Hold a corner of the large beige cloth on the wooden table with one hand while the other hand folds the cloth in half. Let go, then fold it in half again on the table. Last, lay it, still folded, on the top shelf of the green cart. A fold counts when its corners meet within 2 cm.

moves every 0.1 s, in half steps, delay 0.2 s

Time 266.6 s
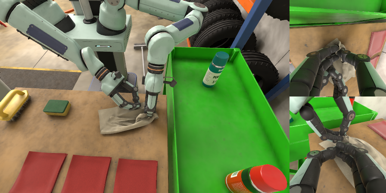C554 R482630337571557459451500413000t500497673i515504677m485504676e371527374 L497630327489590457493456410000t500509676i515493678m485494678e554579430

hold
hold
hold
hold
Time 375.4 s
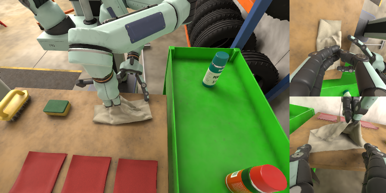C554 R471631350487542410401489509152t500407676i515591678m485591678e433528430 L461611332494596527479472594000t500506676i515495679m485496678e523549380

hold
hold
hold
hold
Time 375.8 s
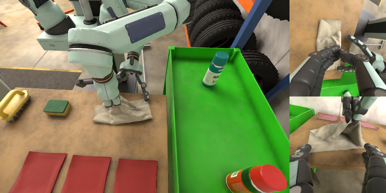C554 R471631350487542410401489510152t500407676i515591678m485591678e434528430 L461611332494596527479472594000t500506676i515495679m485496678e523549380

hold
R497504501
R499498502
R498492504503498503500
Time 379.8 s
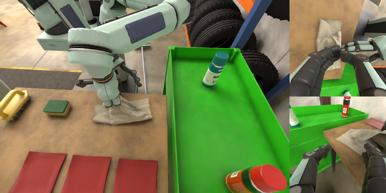C554 R476628362568547444436500423099t500469685i515591678m485591678e401511398 L461611332494596527479472594000t500506676i515495679m485496678e523549380

R504500491t500507496
R504500485t500506496
R506500481t500506496
R509500478t500504497
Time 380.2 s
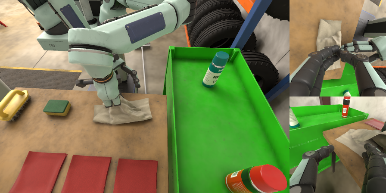C554 R477628360568547444436500423089t500479680i515591678m485591678e401511398 L461611332494596527479472594000t500506676i515495679m485496678e523549380

R508502477
R508502477t500501500
R507502479
R509500480
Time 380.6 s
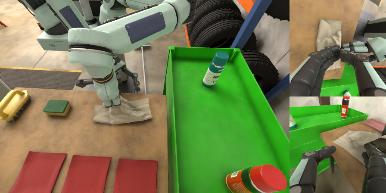C554 R479629356568547444436500423084t500484676i515591678m485591678e400513397 L461611332494596527479472594000t500506676i515495679m485496678e523549380

R509500480
R507500479
R506500481
R509500484
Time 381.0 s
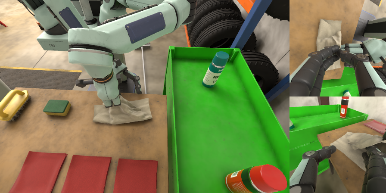C554 R480629352568547444436500423084t500484677i515591678m485591678e400514395 L461611332494596527479472594000t500506676i515495679m485496678e523549380

R512498488
R513500495
R515500500
R516500503
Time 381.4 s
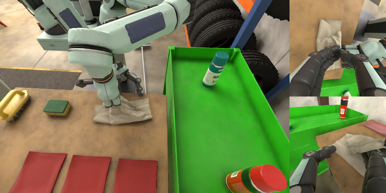C554 R483629348568547444436500423084t500484677i515591678m485591678e400515395 L461611332494596527479472594000t500506676i515495679m485496678e523549380

R516500503
R518500503
R518500503
R517500505
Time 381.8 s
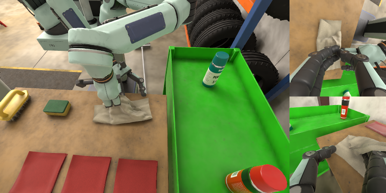C554 R486629348568547444436500423084t500484677i515591678m485591678e401516395 L461611332494596527479472594000t500506676i515495679m485496678e523549380

R515500504
R516498503
R517498501
R516500503e515504511
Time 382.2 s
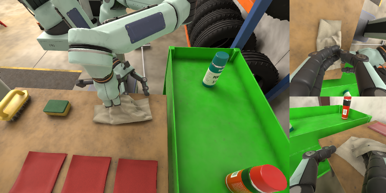C554 R489629349568547444436500423084t500484677i515591678m485591678e404517397 L461611332494596527479472594000t500506676i515495679m485496678e523549380

R517500505e517504512
R518500503e513504510
R516500503e512506507
R515500504
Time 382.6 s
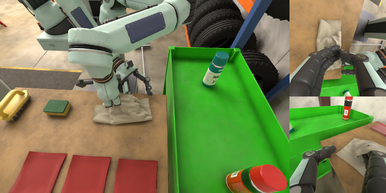C554 R494629350568547444436500423084t500484677i515591678m485591678e407517399 L461611332494596527479472594000t500506676i515495679m485496678e523549380

R515498504
R512500503
R506500501
hold
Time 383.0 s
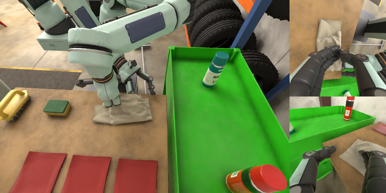C554 R497629351568547444436500423084t500484677i515591678m485591678e409518401 L461611332494596527479472594000t500506676i515495679m485496678e523549380

hold
hold
R502500501498498499500 L499504502
R505500504 L498508504
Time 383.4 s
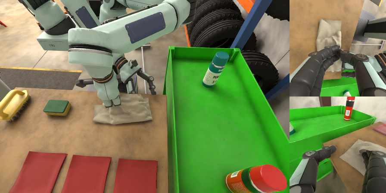C554 R498629351568547444436500423084t500484677i515591678m485591678e409518401 L461611332494596527479472594000t500506676i515495679m485496678e523549380

R507500509500494500500 L500514504
R508500512500492500500 L501518507
R508500512500492500500 L501522509502500501500
R509500515500492500500 L499522508
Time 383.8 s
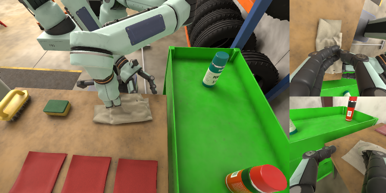C554 R499629352569547445438499421084t500484677i515591678m485591678e409519401 L461612333494596527479472594000t500506676i515495679m485496678e523550380

R509498515500490500500 L499522508503500499500
R509498515500490500500 L497524507
R509500515500488500500 L494524504502502501500e501528498
R509500515500488500500 L494522504504502502500
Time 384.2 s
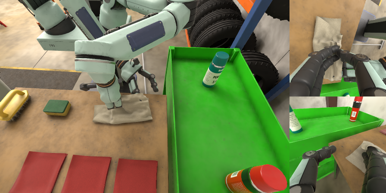C554 R501629355573547450444499417084t500484677i515591678m485591678e408519399 L460618335494596529479471593000t500506676i515495679m485496678e524553381

R507500514502488501500 L494522504
R506500516503486499500 L491522505
R506498516501484498500 L494522504502502501500
R506500516500486500500 L494522504
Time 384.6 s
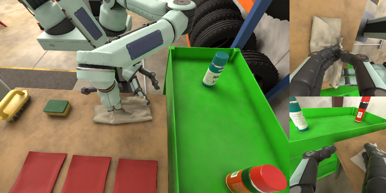C554 R503629358577547457451500413084t500484677i515591678m485591678e406519397 L459623336494595531480469593000t500506676i515495679m485496678e523558380

R507500514500488500500 L495520502502500501500
R510500513500490500500 L495518502502500501500
R511500509500494500500 L497516501503500499500
R517500507500496500500e510502507 L497514503503500499500
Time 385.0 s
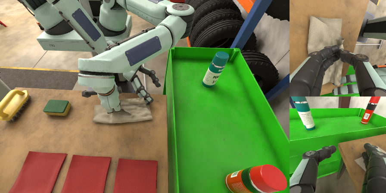C554 R504629362581547464460500409084t500484677i515591678m485591678e403520394 L458627336493595532481467593000t500506676i515495679m485496678e523561379

R518498508 L497510503502500501500
R517498507 L497506501
R517500507
R517500507
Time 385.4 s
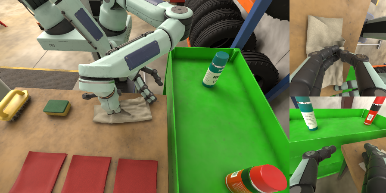C554 R508629364582547466462500408084t500484677i515591678m485591678e405521395 L457630337493594534481466592000t500506676i515495679m485496678e522563379

R517500505
R515498504
R511498505
R507498503
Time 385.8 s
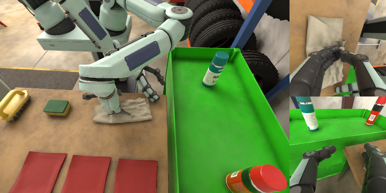C554 R511629365582547466462500408084t500484677i515591678m485591678e407522396 L457630337493594534481466592000t500506676i515495679m485496678e522563379

R504500502
hold
hold
hold
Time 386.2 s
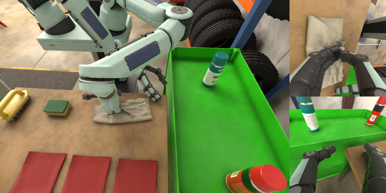C554 R513629365581547466462500408084t500484677i515591678m485591678e408522397 L457630337493594534481466592000t500506676i515495679m485496678e522563379

R500494500 L500504500502500501500
R500486500 L500506500504500502500
R496478498500504500500 L498510499506500501500
R491476496502508501500 L499512497508500501500
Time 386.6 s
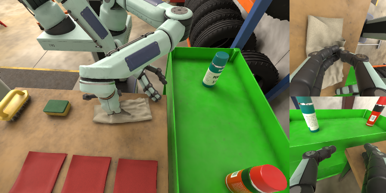C554 R513628365582547466462500408084t500484677i515591678m485591678e408522397 L457630337493594534481465592000t500506676i515495679m485496678e522564379

R483482493503516503500 L499512497508500501500
R476490490503524503500 L500514500506500501500
R471494487502530505500e533470560
R467498486502534505500
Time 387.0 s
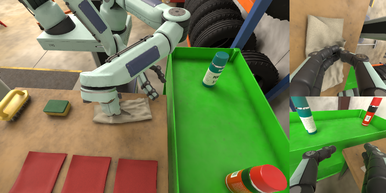C554 R511624364579548462456500410084t500484677i515591678m485591678e408517401 L457631336492592539481460590000t500506676i515495679m485496678e520564377

R468498484502534505500
R468502484502530505500
R469508487502520505500
R472516490501512503500
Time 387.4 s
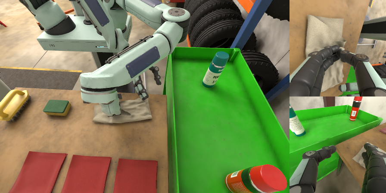C554 R503624361566552445436500423084t500484677i515591678m485591678e414512412 L457631336491591540482459590000t500506676i515495679m485496678e520564377

R477520492
R485522496
R493518497
R497514497
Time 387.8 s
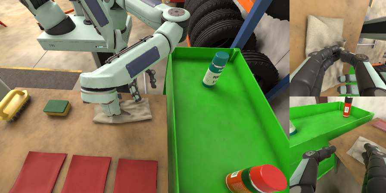C554 R498627359561553441430500428084t500484677i515591678m485591678e416511414 L457631336491591540482459590000t500506676i515495679m485496678e520564377

R501510498
R503506499
R504502500
R507500499
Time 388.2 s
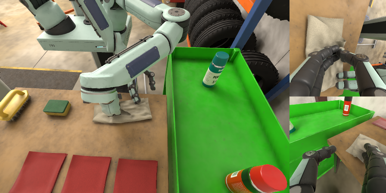C554 R497630359561553441430500428084t500484677i515591678m485591678e417514413 L457631336491591540482459590000t500506676i515495679m485496678e520564377

R511500500
R513500501
R514500502
R515500500
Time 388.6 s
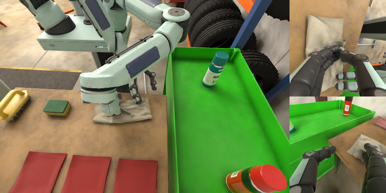C554 R499630359561553441430500428084t500484677i515591678m485591678e417514413 L457631336491591540482459590000t500506676i515495679m485496678e520564377

R513500499
R513500499
R513500501
R511500500
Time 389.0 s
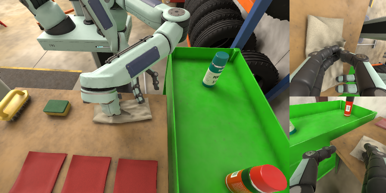C554 R501630359561553441430500428084t500484677i515591678m485591678e419515415 L457631336491591540482459590000t500506676i515495679m485496678e520564377

R507500499
R504502500
hold
R502500501
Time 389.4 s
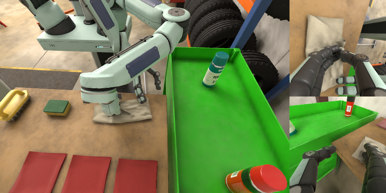C554 R504630359561553441430500429084t500484677i515591678m485591678e420516416 L457631336491591540482459590000t500506676i515495679m485496678e520564377

hold
hold
L499510502
L501506503e500510500
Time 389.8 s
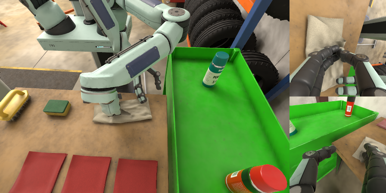C554 R504630359561553441430500428084t500484677i515591678m485591678e420516416 L457631336491591540482459590000t500506676i515495679m485496678e520564377

L504500502
L508496501t500473484
L514494502
L521494502
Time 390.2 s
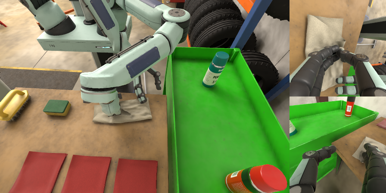C554 R504630359561553441430500429084t500484677i515591678m485591678e420516416 L457631336492591540482459589000t500506676i515495679m485496678e520565377

L523498501
L523502503
L516508503
L511512500
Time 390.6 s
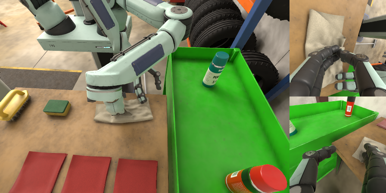C554 R504630359561553441430500428084t500484677i515591678m485591678e420516416 L462630337492591540482459589000t500506676i515495679m485496678e522563379

L504512500
L502510501
L502510501
R503502499
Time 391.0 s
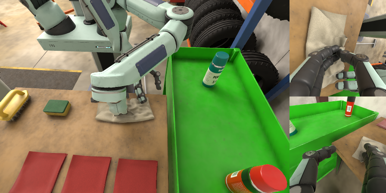C554 R504630359561553441430500428084t500484677i515591678m485591678e420516416 L463631337491591540482459589000t500506676i515495679m485496678e523564380

R507502499
R513500501
R514500502
R514500502
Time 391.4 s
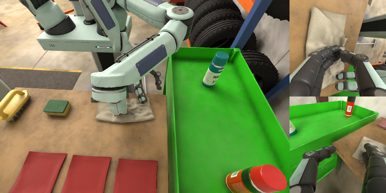C554 R505630359561553441430500428084t500484677i515591678m485591678e420516416 L463631337491591540482459589000t500506676i515495679m485496678e523564380

R515500500
R515500500
R515500500
R514500502
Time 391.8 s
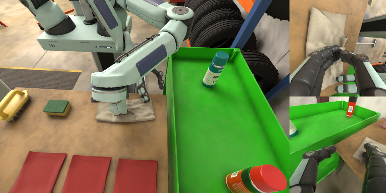C554 R508630360561553441430500428084t500484677i515591678m485591678e422517418 L463631337491591540482459589000t500506676i515495679m485496678e523564380

R511500500
R506502501
hold
hold
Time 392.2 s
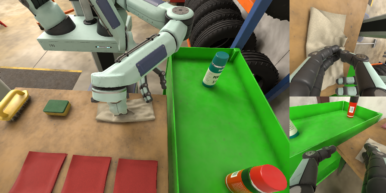C554 R511630360561553441430500428084t500484677i515591678m485591678e423518419 L463631337491591540482459589000t500506676i515495679m485496678e523564380

hold
R501502498 L502508501
R501504498 L502506501
L502502501
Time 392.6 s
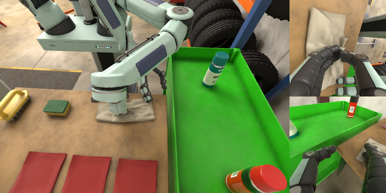C554 R511630360560553441430500428084t500484677i515591678m485591677e424519419 L463631337491591540482459589000t500506676i515495679m485496678e523564380

R500506500e507504505 L502500501
Re505502504 L500498500
L500496500
hold
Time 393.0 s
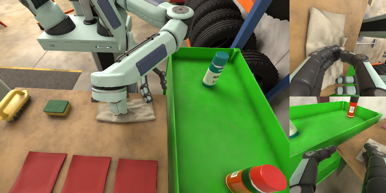C554 R511630360560553440430499428084t500484677i515591678m485592677e424519420 L464631337492591540481459589000t500506676i515495679m485496678e524564380

hold
hold
Lt500477486i500520489m500517490
Lt500495494i500503495m500501496
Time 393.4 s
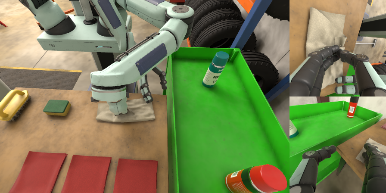C554 R511630360560553440430499428084t500484677i515591678m485592677e425519421 L464631337492591540481459589000t500506676i515495679m485496678e523563380

Lt500515500i500484499m500483500
Lt500523502i500478500m500477501
Lt500525503i500477501m500476502
Lt500512501i500485501m500486501
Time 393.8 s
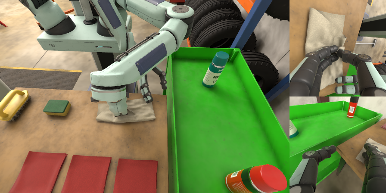C554 R511630360560553440430499428084t500484677i515591678m485592677e425519421 L464631337492591540481459589003t500513675i515488677m485488677e523563380

Lt500503500i500488501m500489501
Li500490502m500490502
Lt500499500
Li500491503m500491503
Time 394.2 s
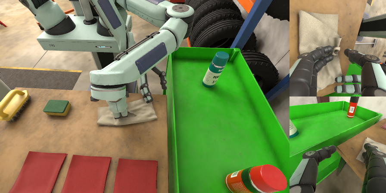C554 R511630360560553440430499428084t500484677i515591678m485592677e425519421 L464630337492591540482459590033t500531677i515475676m485475676e523562380

Li500491503m500491503
Li500491503m500491503
Li500491503m500491503
L500510504i500491503m500491503
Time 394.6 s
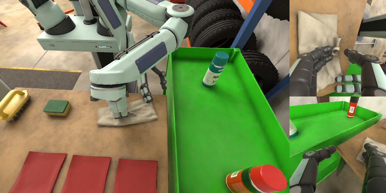C554 R511630360560553440430499428084t500484677i515591678m485592677e425519421 L464629337492592539481460590034t500530677i515473677m485473677e524562380

L500510511e505514504
L498510521i500491503m500491503
L497512527
L496512529
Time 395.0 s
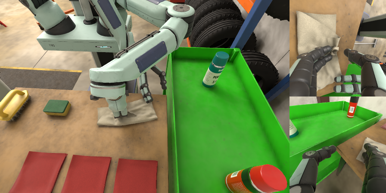C554 R511630360560553440430499428084t500484677i515591678m485592677e425519421 L463629338492592539482460590036t500530677i515471678m485471678e524563380

L496512529
L497512532
L498504530i500494502
L499494523m500494502
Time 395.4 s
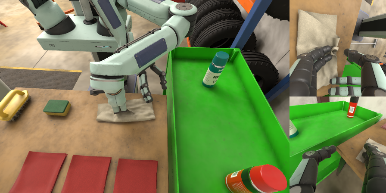C554 R511630360560553440430498428084t500484677i515591678m485592677e425519421 L462629343492592538482461590037t500530677i515470678m485470678e527562383

L498482510i500496501m500496501
L500470496502500501500e495482496
L504462471498500499500i500504499m500504499
L508464445496500498500i500506499m500506499
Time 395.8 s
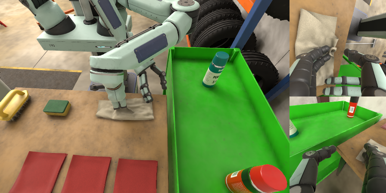C554 R511630360560553440430498428084t500484677i515591678m485592677e425519421 L462626347492592539481460590042t500530677i515466680m485465680e528560384

L511470429494498498500i500505499m500506499
L511474424494498499500i500503499e466486472
L511478435494498499500m500502499e471496477
L508486451
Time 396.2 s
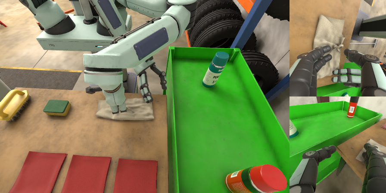C554 R511630360560553440430499428084t500484677i515591678m485592677e425519421 L464620337492593537481462591037t500530677i515470679m485470679e524555381

L506492472496500498500
hold
L501500498
L500500500
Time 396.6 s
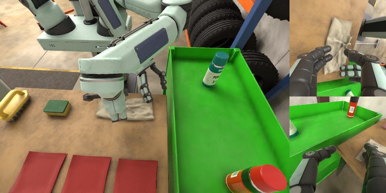C554 R511630360560553440430499428084t500484677i515591678m485592677e425519421 L465616326492594535480465591035t500530677i515472678m485472678e519554377

hold
R500500500 L496500500t500496500i500504500m500504500
R500496500 L489502500501504498500t500495500i500505500m500505500
R498488504 L477506499503510497500t500495500i500505500m500505500
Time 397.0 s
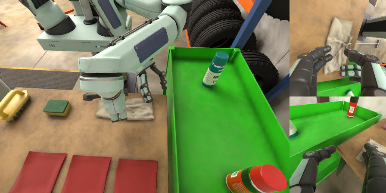C554 R511630360560553440430499429084t500484677i515591678m485592677e425519421 L465616326493594534480465592035t500530677i515472678m485472678e519553377

R495476507501498498500 L461510499508514497500t500495500i500505500m500505500
R486470518501494498500 L452512499509516495500t500495500i500505500m500505500
R470468535500488500500 L448512499509518495500t500495500i500505500m500505500
R455472544500484500500 L456510501507516494500t500495500i500506500m500505500
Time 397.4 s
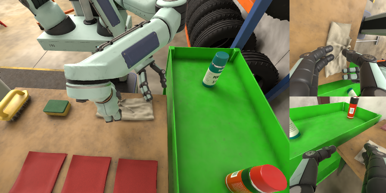C554 R511628361561553441430499428084t500484677i515591678m485591678e423517421 L461617326496593537485463592024t500524677i515477678m485478678e514553373

R442476545500484500500 L470508500505512498500t500495500i500506500m500505500
R427484534500486500500 L483504499503506499500t500495500i500506500m500505500e482512490
R414488522 L494502499t500495500i500506500m500505500e493510495
R405494507 Lt500495500i500506500m500505500
